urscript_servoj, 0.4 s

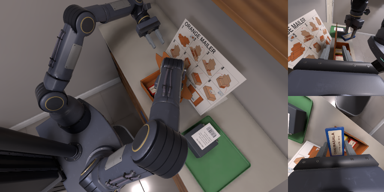R joints -8 36 17 92 -31 67 12, 471 -90 168, -4 -1 -100, -45 89 1, 54. L joints 1 54 -19 54 60 98 66, 598 121 250, -12 -93 -35, -99 11 3, 40. Torso joints 554. Base. Camera 231 -288 865, 21 35 -91, 78 -62 -6
servoj([-0.1476, 0.6316, 0.2943, 1.6008, -0.5330, 1.1758, 0.2079]) # right
rq_move(130) # right
servoj([0.0225, 0.9444, -0.3278, 0.9400, 1.0442, 1.7121, 1.1575]) # left
rq_move(163) # left
set_torso([0.554])
set_base([0.000, 0.000, 0.0000])

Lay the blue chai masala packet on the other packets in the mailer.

servoj([-0.3053, 0.8336, 0.1827, 1.4741, -0.5178, 1.0614, 0.7497]) # right
rq_move(135) # right
servoj([0.0225, 0.9439, -0.3277, 0.9413, 1.0441, 1.7120, 1.1568]) # left
set_base([0.000, 0.000, -0.0003])
